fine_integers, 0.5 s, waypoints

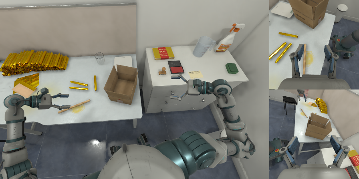R 328 -315 309, 55 75 -36, 83 -43 35, 96. L 513 255 198, 2 -77 -64, -100 -2 -1, 65. Base. Camera 108 -24 828, 46 -18 -87, -36 -93 0
32776,-31513,30915,-18605,-14617,-15563,9600,51315,25493,19787,17175,-16873,8132,6515,0,0,0

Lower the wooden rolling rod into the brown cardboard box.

32785,-31513,30910,-18607,-14630,-15553,9600,55754,29642,9732,19897,-18714,5383,4721,5,14,0
